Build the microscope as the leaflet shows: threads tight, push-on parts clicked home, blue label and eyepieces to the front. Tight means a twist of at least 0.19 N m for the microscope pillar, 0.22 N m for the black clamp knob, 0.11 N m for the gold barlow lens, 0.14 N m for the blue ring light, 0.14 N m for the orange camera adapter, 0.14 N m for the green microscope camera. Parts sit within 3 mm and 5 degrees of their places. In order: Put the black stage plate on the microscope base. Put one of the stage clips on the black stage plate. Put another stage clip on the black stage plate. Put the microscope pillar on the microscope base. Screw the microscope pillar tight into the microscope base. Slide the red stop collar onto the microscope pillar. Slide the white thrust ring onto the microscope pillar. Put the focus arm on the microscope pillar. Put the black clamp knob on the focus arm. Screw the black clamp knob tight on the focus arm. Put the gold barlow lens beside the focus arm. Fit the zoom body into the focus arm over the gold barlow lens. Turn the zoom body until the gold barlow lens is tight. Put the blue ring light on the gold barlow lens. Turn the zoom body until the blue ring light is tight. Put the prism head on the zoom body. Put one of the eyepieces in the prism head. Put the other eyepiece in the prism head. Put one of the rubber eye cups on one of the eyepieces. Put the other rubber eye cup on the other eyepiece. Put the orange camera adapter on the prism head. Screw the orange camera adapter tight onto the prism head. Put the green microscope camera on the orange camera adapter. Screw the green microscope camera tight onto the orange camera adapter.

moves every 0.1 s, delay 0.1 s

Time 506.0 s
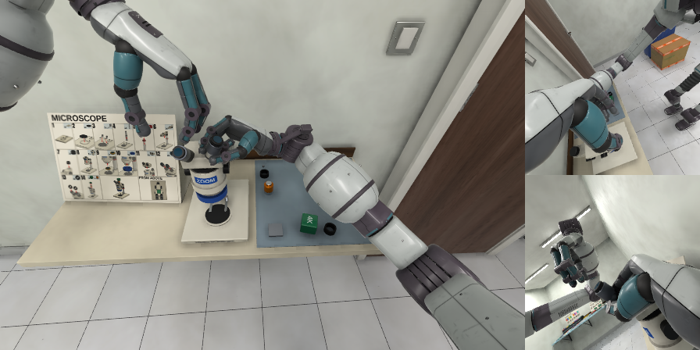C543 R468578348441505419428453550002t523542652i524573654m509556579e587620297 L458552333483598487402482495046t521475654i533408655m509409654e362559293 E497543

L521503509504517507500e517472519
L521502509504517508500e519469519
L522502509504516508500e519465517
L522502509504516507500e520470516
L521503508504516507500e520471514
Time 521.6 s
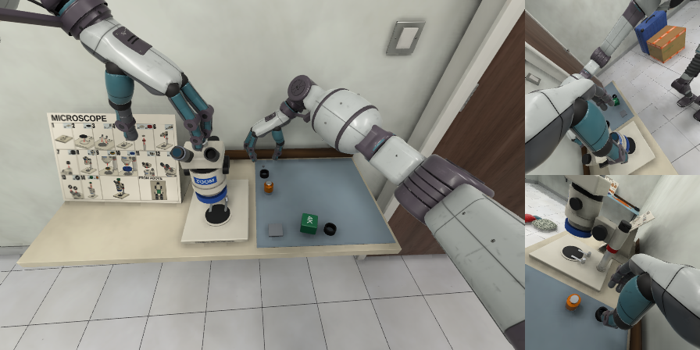C543 R499630411498600495400497496054t521521653i534595655m509595654e582581323 L454556335493600503400493501100t521502653i534382655m509382655e346537276 E497543

R500514503 L489497501490485494500
L489498502490485494500e491501485
L489499502490486494500e491501485
R499501500 L489500502490486493500e491503484
L489501502490485493500e491504483
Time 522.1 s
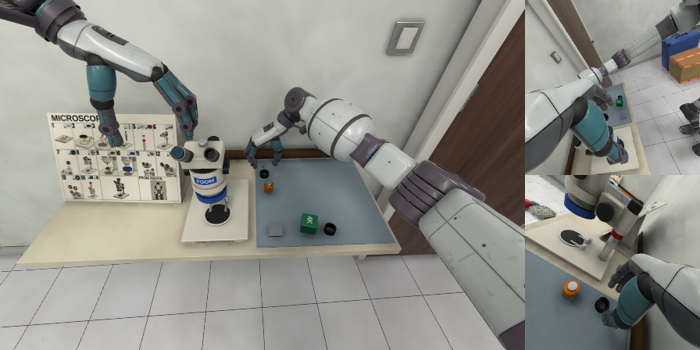C543 R499638413500600500400500496054t521521653i534595655m509595654e580584323 L449555335506598483403501474100t521502653i534382655m509382655e341538268 E497543

L487502503491485493500e489504479
R500500499 L487503503491485492500
L487504503491485492500
L487505503492486492500
L487507504492486492500
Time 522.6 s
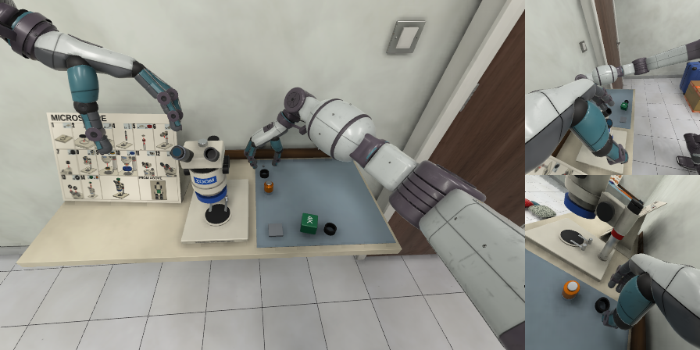C543 R499638413500600500400500496054t521521653i534595655m509595654e580584323 L443555336526592470415507448100t521502653i534382655m509382655e336540258 E497543

L487507504492485492500
L486509504492485492500
L486510504492485491500
L486511505493485490500
L486512506494485491500
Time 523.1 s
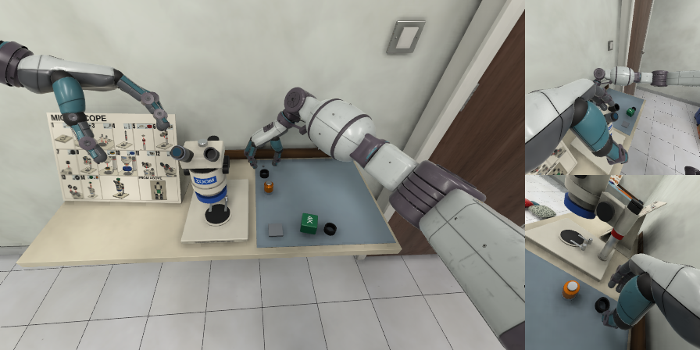C543 R499638413500600500400500496054t521521653i534595655m509595654e580584323 L437559338548581467434509425100t521502653i534382655m509382655e331543245 E497543

L486513506494485491500
L486514506494484490500
L486515507494484490500
L487515506494485490500
L488515506494486490500
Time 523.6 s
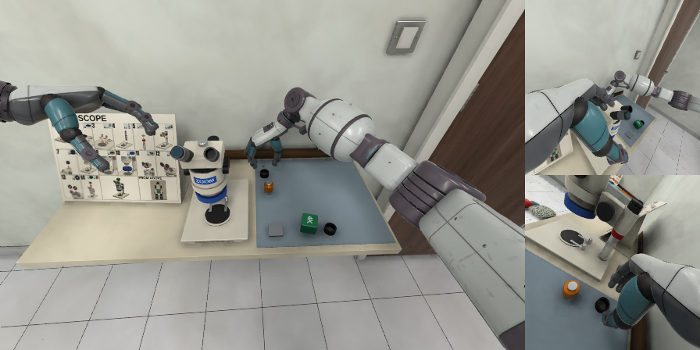C543 R499638413500600500400500496054t521521653i534595655m509595654e580584323 L430566342570567475460509409100t521502653i534382655m509382655e328545231 E497543

L489516507494486489500
L491516508495485489500
L493517507495486489500
L494517507495486488500
L497518508495487487500
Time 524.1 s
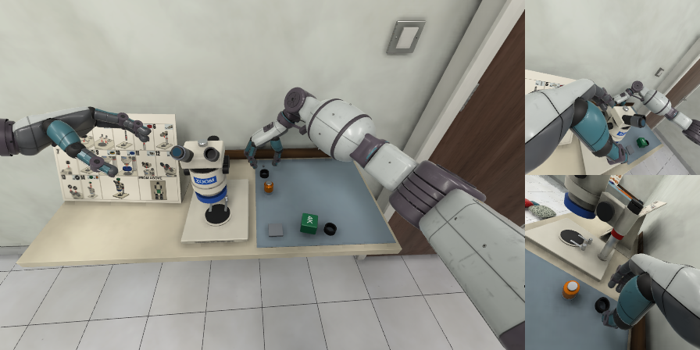C543 R499638413500600500400500496054t521521653i534595655m509595654e580584323 L426573346587549490486504401100t521502653i534382655m509382655e327545222 E497543

L499517508495489487500
L501516508496490488500
L503514508497491489500
L504511506498494492500
L504507503499497495500
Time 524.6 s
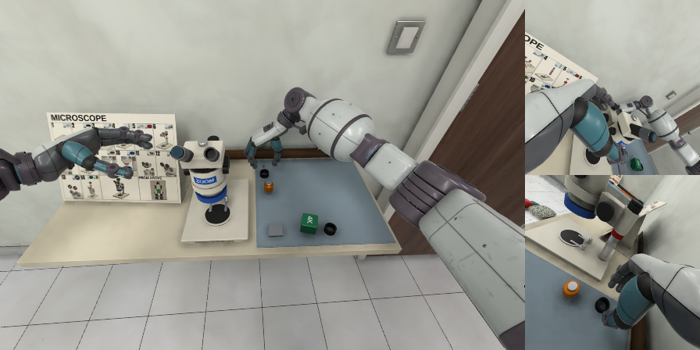C543 R499638413500600500400500496054t521521653i534595655m509595654e580584323 L425581351596527505507496400100t521502653i534382655m509382655e327548221 E497543

L503504502500498496500
L502504502500498497500
L501504502499498497500
L502503502499498497500
L502503502500498497500
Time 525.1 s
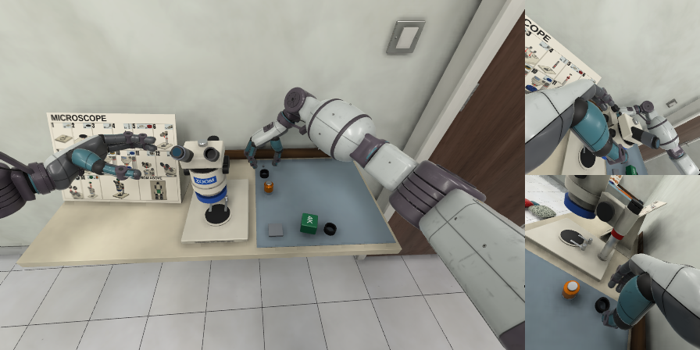C543 R499638413500600500400500496054t521521653i534595655m509595654e580584323 L427584353597520509511494401100t521502653i534382655m509382655e327553221 E497543

L502504502500498497500
L502504502499498497500
L502503502499498497500
L502504502500499497500
L505508504499497494500
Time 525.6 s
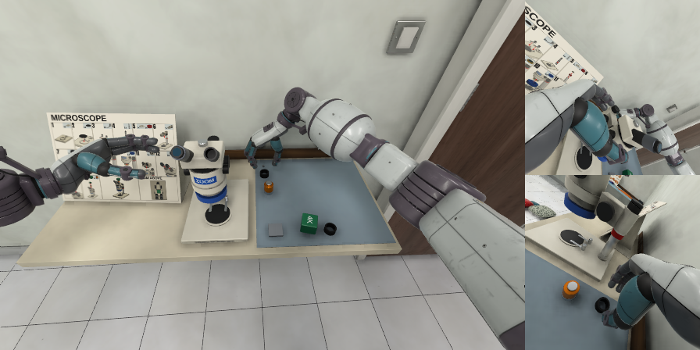C543 R499638413500600500400500496054t521521653i534595655m509595654e580584323 L428585354598515513514492401100t521502653i534382655m509382655e328559221 E497543

L509513507498494490500
L513515509498494489500
L519510509499496492500e512540506
L523504507500497496500e509525510
L516501504e505511508
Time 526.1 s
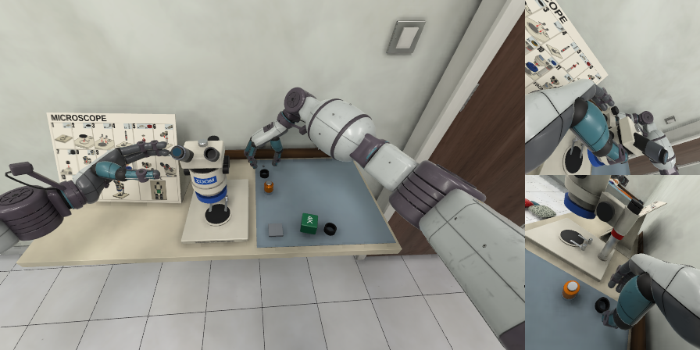C543 R499638413500600500400500496054t521521653i534595655m509595654e580584323 L434590358598501520520487403100t521502653i534382655m509382655e332577222 E497543

L506500501e502504503
L501500500
hold
hold
hold
